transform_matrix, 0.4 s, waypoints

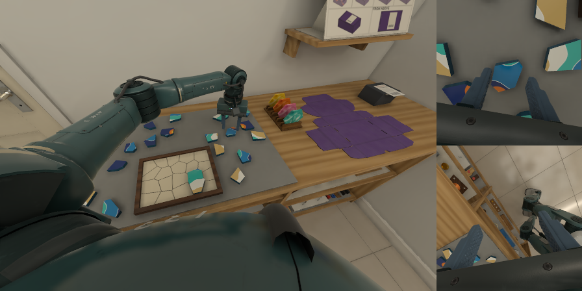R 311 -345 337, -1 0 -100, -96 -27 1, 80. L 585 137 57, -2 0 -100, -15 99 0, 50. Base. Head 19 48. Camera 104 26 484, 63 22 -74, 33 -94 0
right matrix: 0.272 -0.962 -0.012 0.311 -0.962 -0.272 -0.001 -0.345 -0.003 0.011 -1.000 0.337; gripper: 0.080
left matrix: -0.989 -0.148 -0.017 0.585 -0.148 0.989 -0.005 0.137 0.018 -0.002 -1.000 0.057; gripper: 0.050
base: 0.000 0.000 0.000
head: 0.335 0.839

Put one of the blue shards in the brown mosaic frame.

right matrix: 0.272 -0.962 -0.012 0.311 -0.962 -0.272 0.000 -0.345 -0.003 0.012 -1.000 0.337
left matrix: -0.990 -0.143 -0.009 0.595 -0.143 0.990 -0.003 0.135 0.009 -0.001 -1.000 0.049
head: 0.334 0.838
